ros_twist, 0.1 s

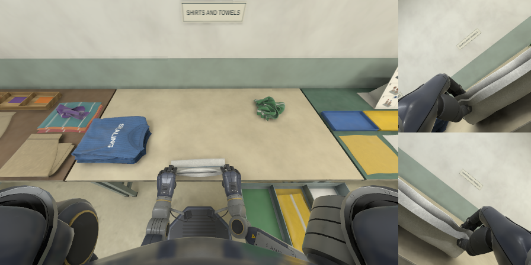R 330 -120 880, 74 4 -68, 68 4 74, 5, tips 15 34 125, 23 54 127, 4 54 126, -12 46 121, -28 49 109. L 326 118 880, 74 -3 -67, -67 3 -74, 3, tips 15 -37 125, 20 -55 127, 4 -55 126, -12 -46 121, -28 -49 109. Base. Head 0 54. Camera 103 -1 1516, 58 0 -81, 0 -100 0

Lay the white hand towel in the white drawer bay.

right_twist: {linear: {x: 0.070, y: 0.000, z: 0.113}, angular: {x: -0.05, y: 0.44, z: 0.00}}
right_gripper: {position: 0.000}
right_thumb: {thumb_x: 0.000, thumb_y: 0.000, thumb_z: 0.000}
right_index: {index_x: 0.000, index_y: 0.000, index_z: 0.000}
right_middle: {middle_x: 0.000, middle_y: 0.000, middle_z: 0.000}
right_ring: {ring_x: 0.000, ring_y: 0.000, ring_z: 0.000}
right_little: {little_x: 0.000, little_y: 0.000, little_z: 0.000}
left_twist: {linear: {x: 0.070, y: 0.001, z: 0.108}, angular: {x: 0.07, y: 0.44, z: 0.00}}
left_gripper: {position: 0.000}
left_thumb: {thumb_x: 0.000, thumb_y: 0.000, thumb_z: 0.000}
left_index: {index_x: 0.000, index_y: 0.000, index_z: 0.000}
left_middle: {middle_x: 0.000, middle_y: 0.000, middle_z: 0.000}
left_ring: {ring_x: 0.000, ring_y: 0.000, ring_z: 0.000}
left_little: {little_x: 0.000, little_y: 0.000, little_z: 0.000}
cmd_vel: {linear: {x: 0.000, y: 0.000}, angular: {z: 0.00}}
head: {pan: 0.00, tilt: 0.00}
